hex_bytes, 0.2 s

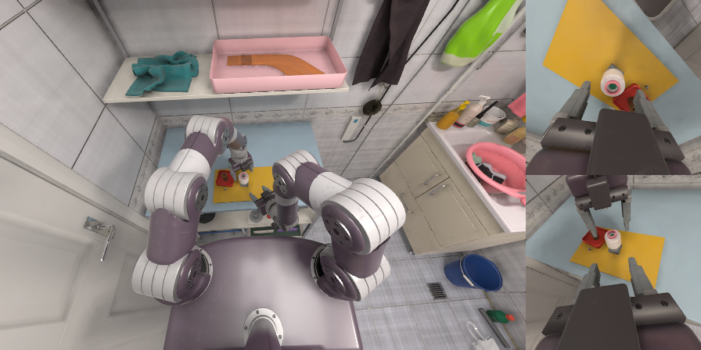R -20 755 377, -46 52 72, 84 1 53, 54. L -97 786 498, 1 100 0, -84 1 -54, 80. Base. Camera 1719, 0 85 53, 100 0 0

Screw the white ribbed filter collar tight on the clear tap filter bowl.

8008008008008008006DF8798796407F67FE7FF1DA800800800
